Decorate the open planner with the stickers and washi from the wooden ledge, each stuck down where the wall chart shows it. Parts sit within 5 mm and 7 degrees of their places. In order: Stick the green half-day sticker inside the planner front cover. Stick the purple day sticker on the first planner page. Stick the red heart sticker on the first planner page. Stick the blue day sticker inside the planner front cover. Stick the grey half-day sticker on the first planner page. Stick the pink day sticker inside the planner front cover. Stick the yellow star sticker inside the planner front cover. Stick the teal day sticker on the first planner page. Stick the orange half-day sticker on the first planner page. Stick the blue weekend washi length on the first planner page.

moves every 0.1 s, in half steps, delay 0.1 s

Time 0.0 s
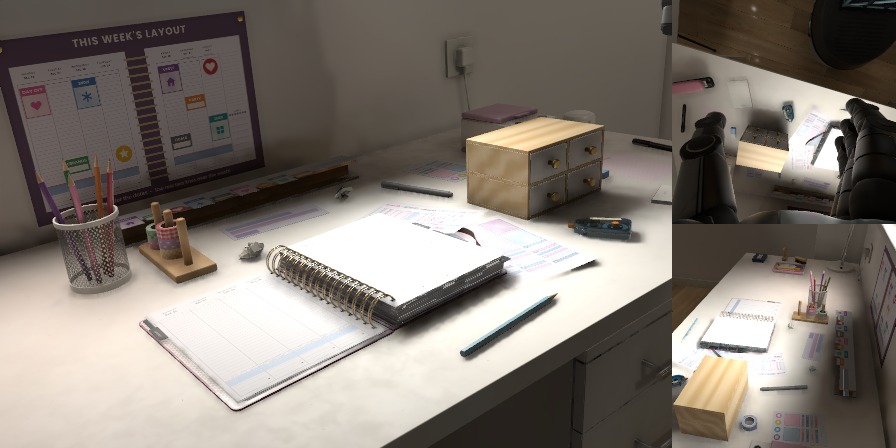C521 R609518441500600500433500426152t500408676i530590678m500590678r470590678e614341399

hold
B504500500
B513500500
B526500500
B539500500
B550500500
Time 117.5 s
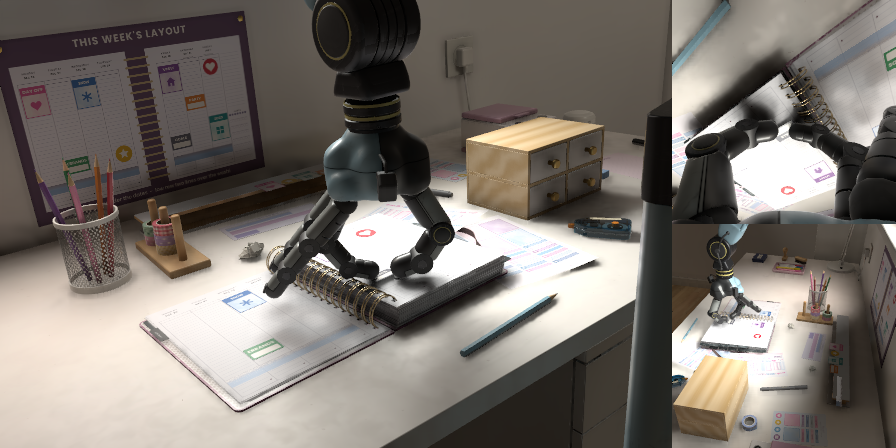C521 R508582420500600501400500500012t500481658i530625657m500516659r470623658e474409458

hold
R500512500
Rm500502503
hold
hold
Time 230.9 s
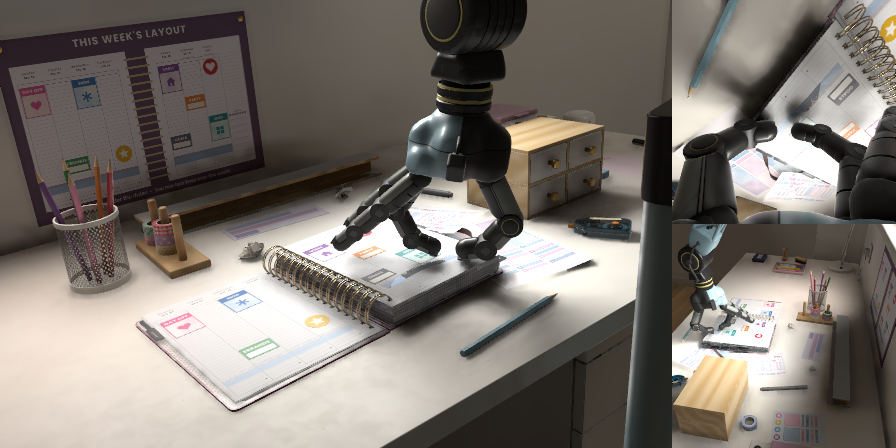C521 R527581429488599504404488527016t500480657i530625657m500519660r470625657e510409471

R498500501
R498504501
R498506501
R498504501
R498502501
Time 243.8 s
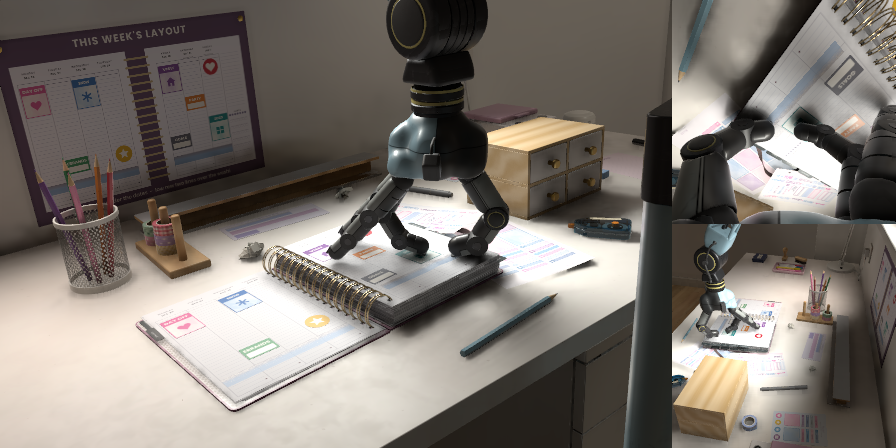C521 R525583434498600501404497527023t500476658i530622659m500522660r470623658e499407468

R502496499509500504500
R506496501
R505498504504500502500t500499501
R503502505t500500499
R501504502
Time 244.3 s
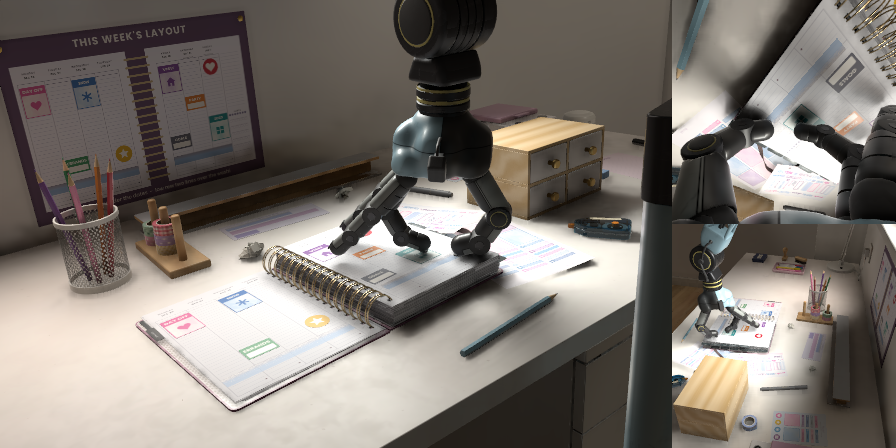C521 R526582435496600505404494527023t500475659i530622659m500522660r470624658e499408468

R500506500
R500506500
hold
R498504501
R497504499
R494504499
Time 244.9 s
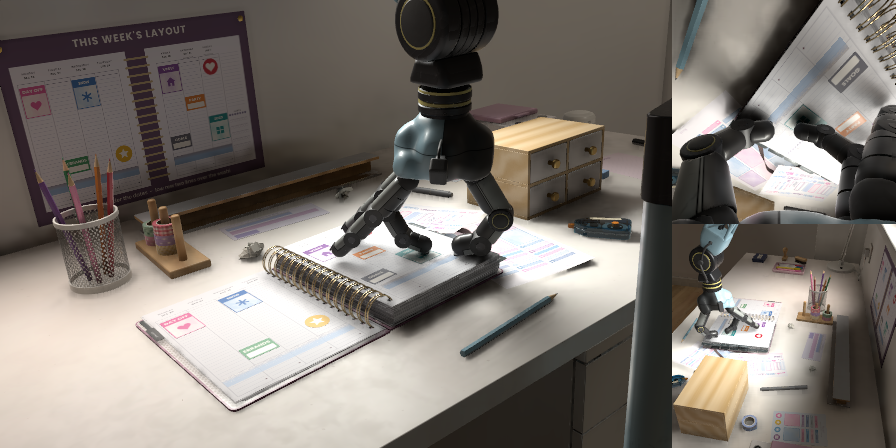C521 R526583435496600505404495527023t500476657i530622659m500522660r470624658e499409468

R493504497
R493504497
R493504497t500499502
R495504496
R495504496
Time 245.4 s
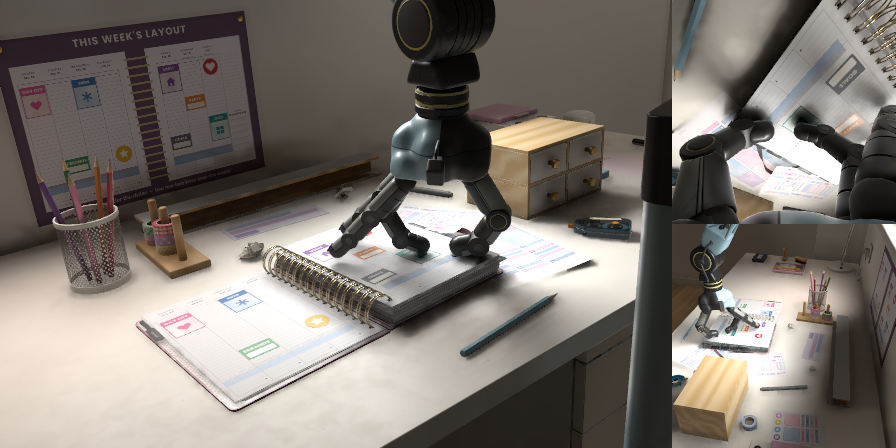C521 R525583434496600506404495527023t500476657i530622659m500522660r470624658e497409468

R492504495
hold
R496504498t500499502
hold
Rt500499502
R497502499500502500500t500500502i500502498m500499500r500501499
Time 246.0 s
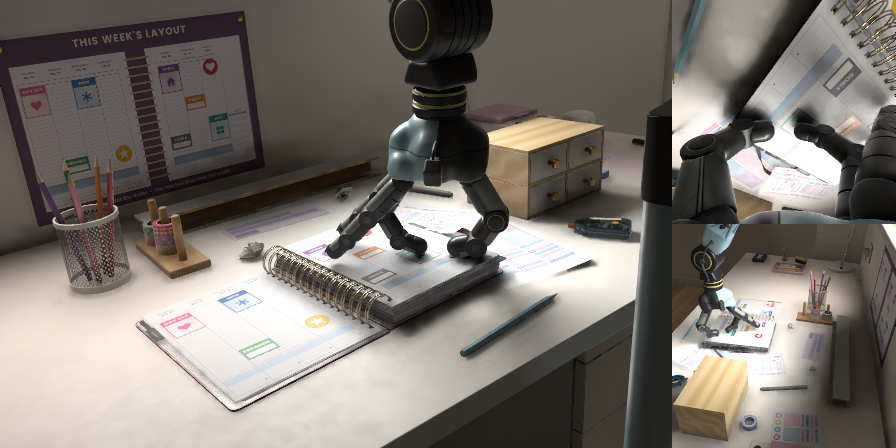C521 R525583434496600506404495527023t500476657i530622659m500522660r470624658e497409467

R499496498498514501500t500499501m500499500
R501490497497526502500t500501500i500501499m500497499r500500499
R503492493497532502500t500504498i500498501m500493498r500497502
R501496490498534501500t500506497i500495504m500491496r500494505
R497498488498536501500t500501500i500504496m500500501r500505495
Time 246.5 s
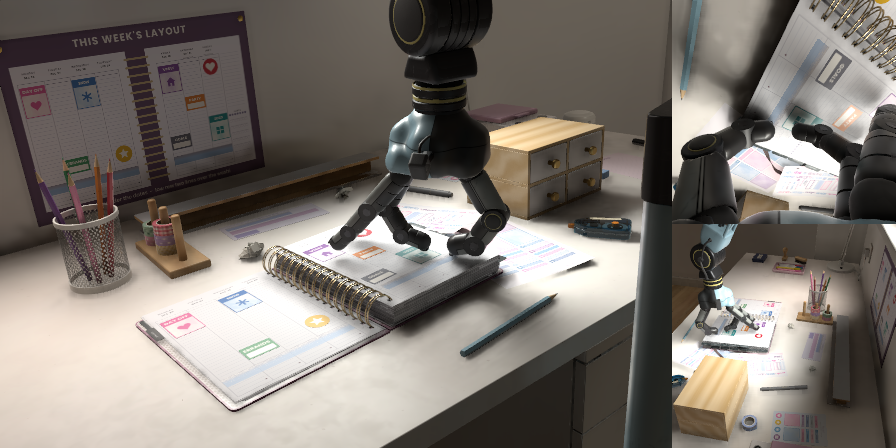C521 R525582433497600504412495547014t500478657i530617664m500517658r470616664e503406469

R498498489497536499500i500508493m500501502r500508493
R501500490497536499500t500501500i500507494m500499501r500507494
R498500489498534501500t500499501i500507494m500501501r500507494
R500500488497534502500t500501501
R500500488496532500500t500500501e542500506
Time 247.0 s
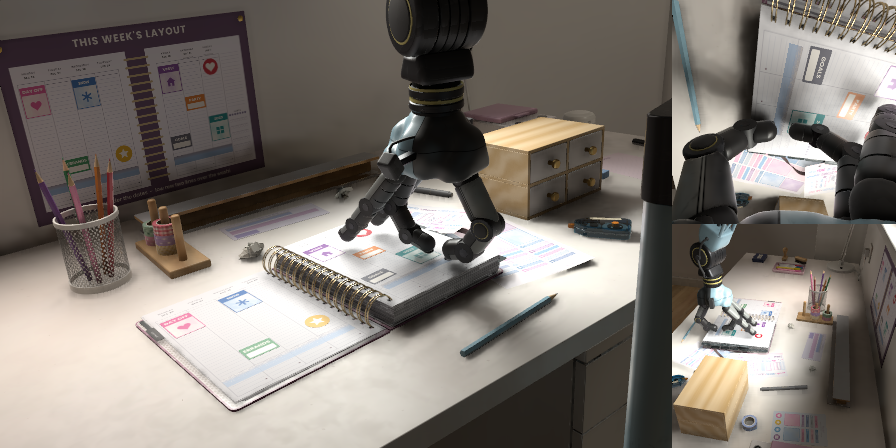C521 R524581430498600503434497575015t500479658i530623658m500517660r470623658e511406471

R500502493497520499500
R498504497500508500500
R497504499
R500504500
R500504500
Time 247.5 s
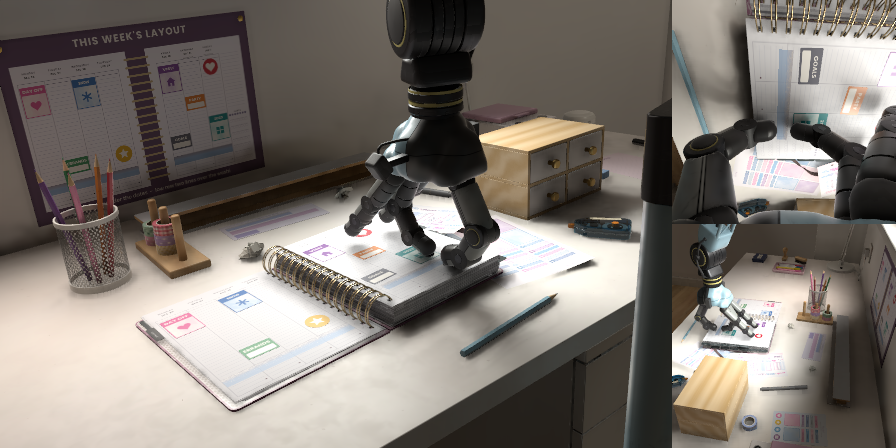C521 R524582429498600502439497580015t500479658i530625657m500518660r470625657e514407471

R499506498
R499506498
R502506499
hold
hold
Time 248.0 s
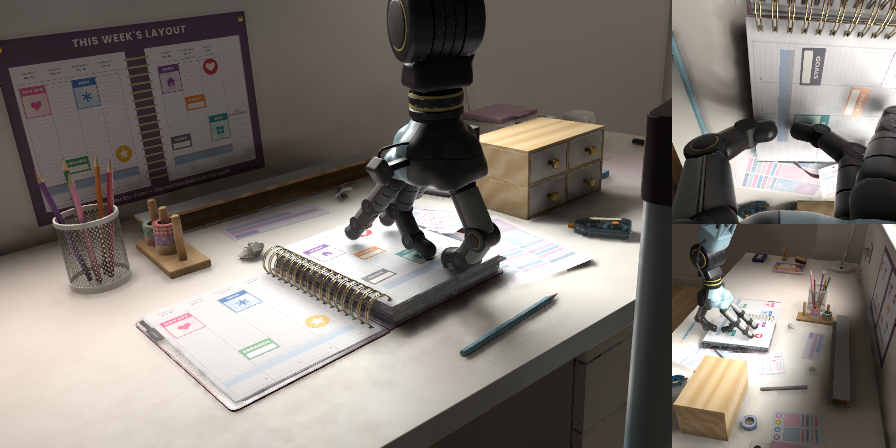C521 R524583429498600502439497579014t500480657i530625657m500518660r470625657e514408471

hold
R499504503
R499504506
R498504508
R497504507t500499502
R497504507
R495504508t500499502
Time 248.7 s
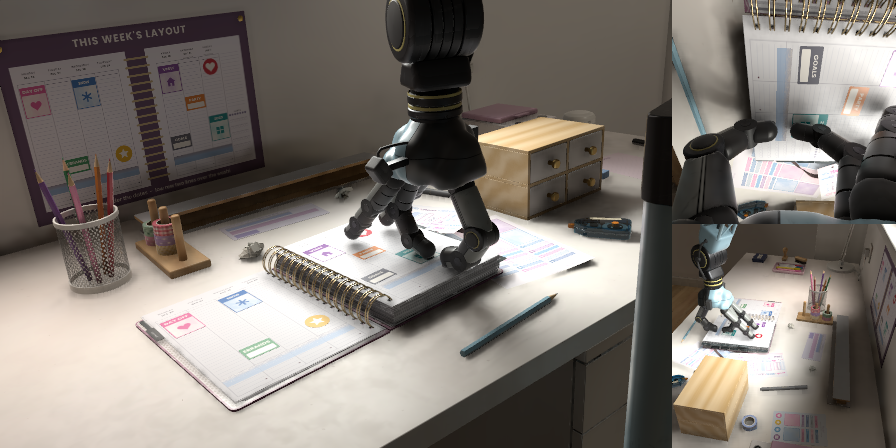C521 R524583430499600502439498580015t500479657i530625657m500518660r470625657e514407471

R495504508t500499502
R495504508
hold
hold
hold
R496506505500500500500t500502500
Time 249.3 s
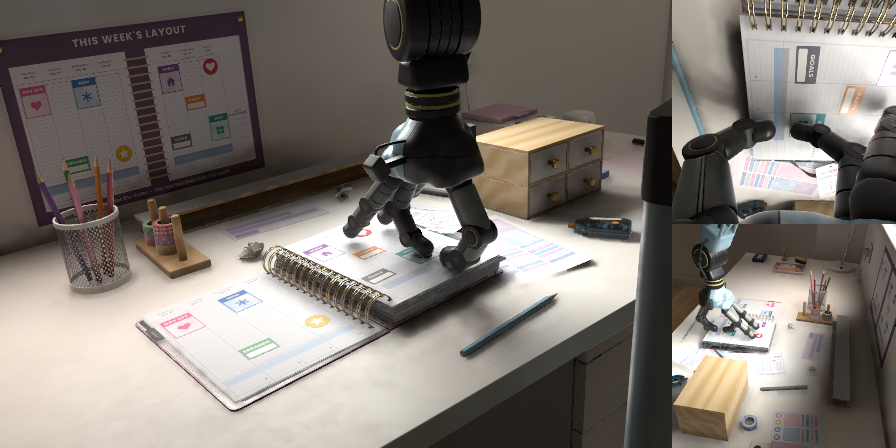C521 R524583430499600502439498580017t500477658i530625657m500518660r470625657e513406471

R496506505499500498500
R496506505499500498500
R498506504497500499500t500502500
R499506503496500498500
Rt500503501
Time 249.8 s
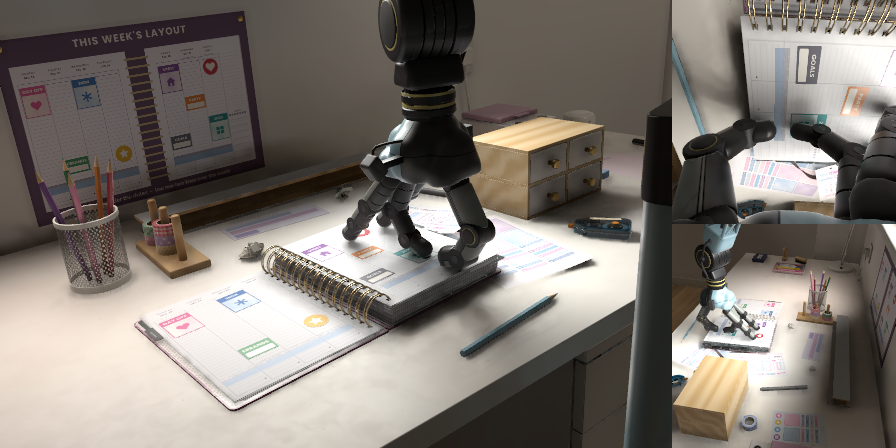C521 R523583430500600499439501579016t500478658i530625657m500518659r470625657e511406471

R499506503499500498500m500501501
hold
hold
R498506504
Rt500502500
R502502499503498501500
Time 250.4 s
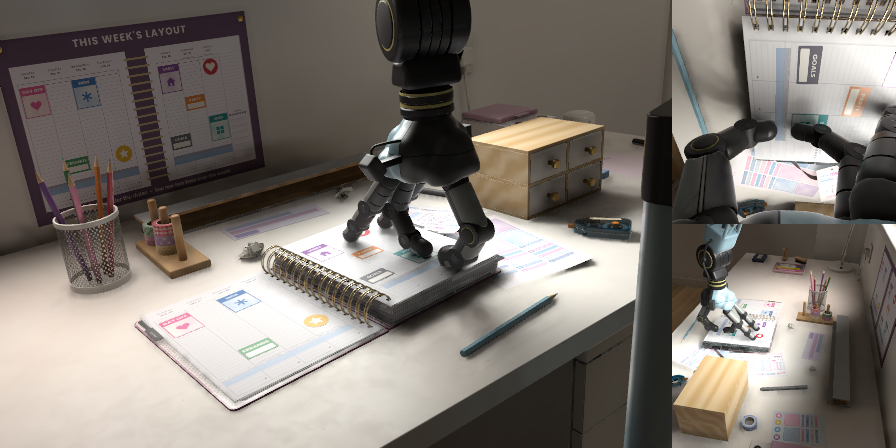C521 R524583430501600498439502579015t500479658i530625657m500519659r470625657e510406471

R505498497
R513496501m500500501
R520494509501500502500t500499500
R523496514
R521500515
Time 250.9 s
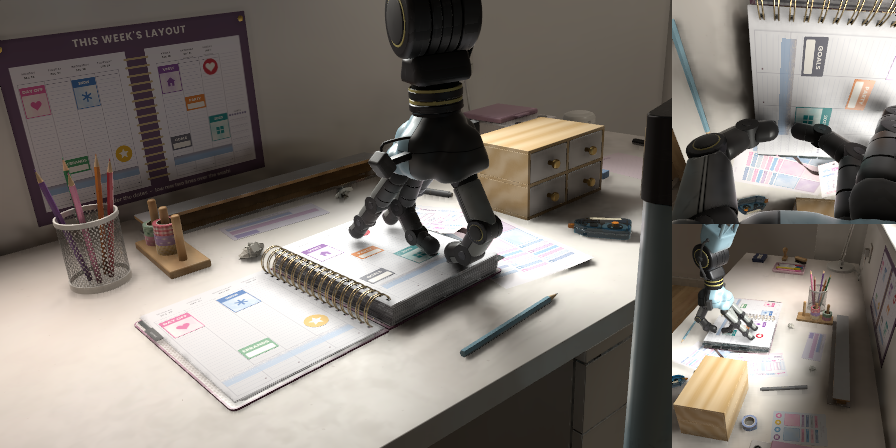C521 R528582432500600500439500579015t500480658i530625657m500519661r470625657e515405471

R511504510
R504506502m500500499
R502506499
R502506499
Rt500499500
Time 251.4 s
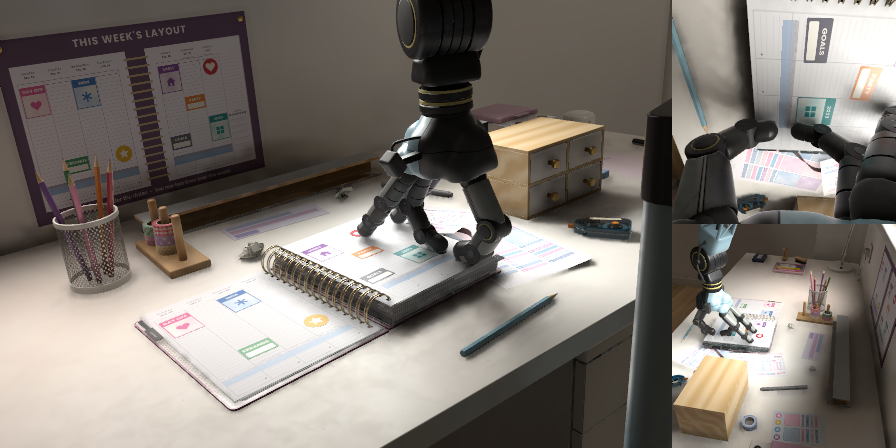C521 R529583432500600500439501579015t500480657i530625657m500519659r470625657e517406472

hold
Rm500500501
R500504500t500498501
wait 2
Rt500502501m500498501
R500504500t500504501m500496501
hold
Rt500504500m500496500
Rt500502499i500499501m500496498r500499501
Rt500504497i500495504m500491495r500495504
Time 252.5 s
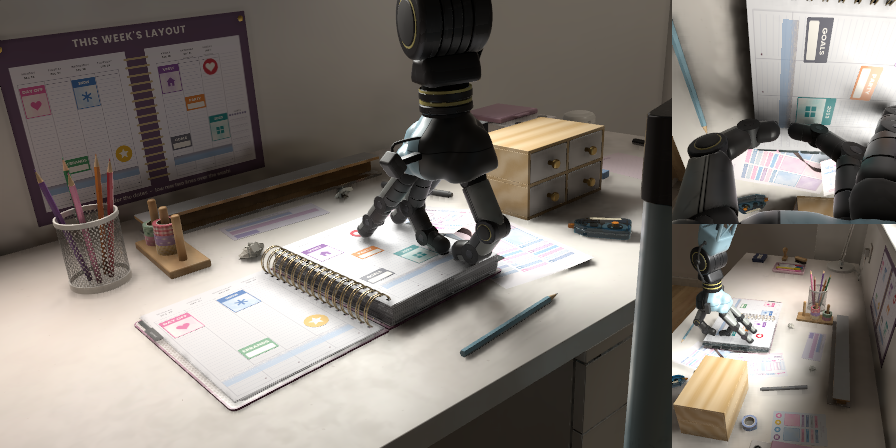C521 R529583433500600500439501579006t500484657i530625657m500514659r470625657e517406472

Rt500507496i500491507m500487493r500491508
Rt500507497i500492507
Rt500506498i500492506m500493498r500492506
Rt500498503i500504496m500506505r500505495
Ri500503497r500507494
